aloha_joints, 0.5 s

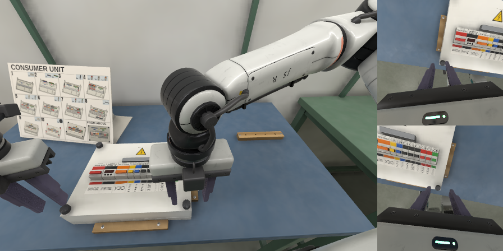R joints 112 28 -99 129 -74 80 109, 294 -74 118, 0 0 -100, -20 -98 0, 60. L joints 103 57 -94 122 100 -92 -113, 377 229 118, 0 0 -100, 4 -100 0, 34. Torso joints 347. Base. Camera 150 -25 473, 71 -23 -67, -30 -95 0
[1.801, 0.996, -1.643, 2.124, 1.741, -1.610, -1.974, 0.27, 1.957, 0.496, -1.720, 2.249, -1.285, 1.391, 1.904, 0.47, 0.347, 0.000, 0.000, 0.000]

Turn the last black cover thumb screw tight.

[1.948, 1.039, -1.529, 1.964, 1.899, -1.835, -2.126, 0.47, 2.120, 0.666, -1.549, 2.238, -1.010, 1.585, 1.782, 0.47, 0.348, 0.000, 0.000, 0.000]
